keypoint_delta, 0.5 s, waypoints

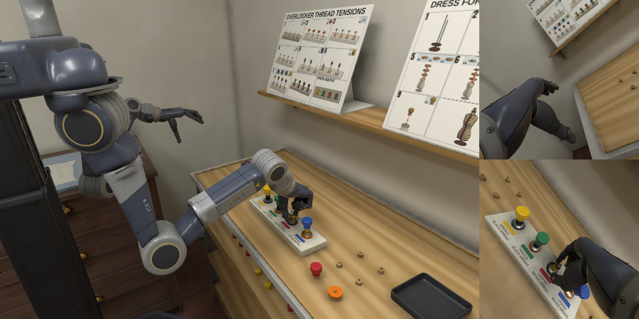R 109 530 762, 0 100 0, 68 0 73, 12, tips 15 27 124, 16 65 125, 6 43 74, -10 40 65, -22 39 59. L -231 388 1187, 45 87 21, -78 50 -37, 96, tips 15 12 123, 21 -106 124, 4 -106 125, -13 -107 122, -28 -104 102. Base. Camera 589, -3 41 91, 100 8 0

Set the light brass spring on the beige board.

R500500500504500504498500498t500504501i500498501m500500501r500500500l500500500 L500500500
